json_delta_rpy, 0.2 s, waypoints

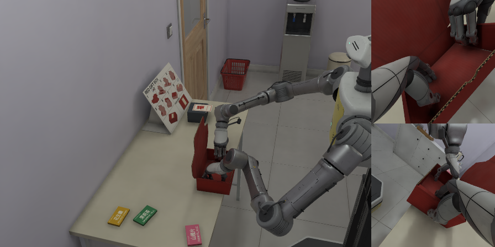R 606 -124 885, 0 10 -99, -7 99 10, 3, tips 17 41 132, 25 61 135, 6 61 133, -11 61 130. L 601 54 868, -1 -3 -100, -97 25 0, 37, tips 14 -23 133, 25 -76 135, 6 -77 134, -11 -80 132. Base. Camera 328 1319 2064, 26 -79 -55, -96 -28 -5

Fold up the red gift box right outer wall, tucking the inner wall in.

{"right": {"position": {"x": 1.6, "y": 1.3, "z": -7.4}, "rotation": {"roll": -3.8, "pitch": -0.3, "yaw": 0.0}, "grip": 0.00, "thumb": {"thumb_x": -3.0, "thumb_y": 31.8, "thumb_z": -15.5}, "index": {"index_x": -2.8, "index_y": -18.1, "index_z": -8.2}, "middle": {"middle_x": -0.1, "middle_y": -6.9, "middle_z": -3.5}, "ring": {"ring_x": 0.0, "ring_y": -2.3, "ring_z": -0.9}}, "left": {"position": {"x": -2.2, "y": 1.1, "z": -14.2}, "rotation": {"roll": 0.0, "pitch": 0.4, "yaw": 0.1}, "grip": 0.21, "thumb": {"thumb_x": 0.0, "thumb_y": -4.5, "thumb_z": 0.0}, "index": {"index_x": 0.0, "index_y": 1.0, "index_z": 0.0}, "middle": {"middle_x": 0.6, "middle_y": -0.6, "middle_z": 1.0}, "ring": {"ring_x": 0.0, "ring_y": -0.1, "ring_z": 0.0}}, "base": {"forward": -0.1, "left": 0.0, "turn_left": 0.0}}
